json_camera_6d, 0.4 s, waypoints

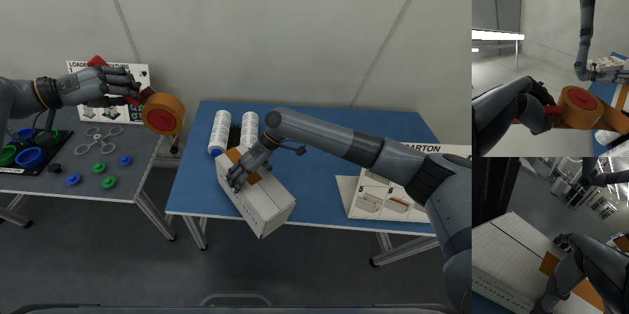R 55 74 681, -3 64 77, -84 40 -36, 96, tips 16 -27 115, 30 118 116, 6 118 117, -19 118 114. L -262 -150 503, 53 -8 84, -78 35 52, 16, tips 17 -29 124, 25 -61 124, 6 -62 124, -14 -64 120. Base. Head 0 52. Camera 1516, 0 -62 -78
{"right": {"position": [0.055, 0.074, 0.681], "rotation": [0.537, 0.660, -0.525, -0.843, 0.399, -0.361], "gripper": 0.096, "thumb": [0.016, -0.027, 0.115], "index": [0.030, 0.118, 0.116], "middle": [0.006, 0.118, 0.117], "ring": [-0.019, 0.118, 0.114]}, "left": {"position": [-0.262, -0.150, 0.503], "rotation": [0.336, 0.934, -0.117, -0.779, 0.346, 0.522], "gripper": 0.016, "thumb": [0.017, -0.029, 0.124], "index": [0.025, -0.061, 0.124], "middle": [0.006, -0.062, 0.124], "ring": [-0.014, -0.064, 0.120]}, "base": [0.000, 0.000, 0.000], "head": [0.001, 0.902]}

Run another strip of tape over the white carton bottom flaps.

{"right": {"position": [0.057, 0.073, 0.683], "rotation": [0.041, 0.781, -0.624, -0.999, 0.011, -0.052], "gripper": 0.096, "thumb": [0.017, -0.015, 0.121], "index": [0.030, 0.109, 0.119], "middle": [0.006, 0.115, 0.118], "ring": [-0.019, 0.113, 0.116]}, "left": {"position": [-0.261, -0.151, 0.501], "rotation": [0.339, 0.933, -0.118, -0.776, 0.349, 0.525], "gripper": 0.001, "thumb": [0.022, -0.064, 0.109], "index": [0.023, -0.040, 0.115], "middle": [0.006, -0.050, 0.119], "ring": [-0.014, -0.059, 0.119]}, "base": [0.000, 0.000, 0.000], "head": [0.001, 0.904]}
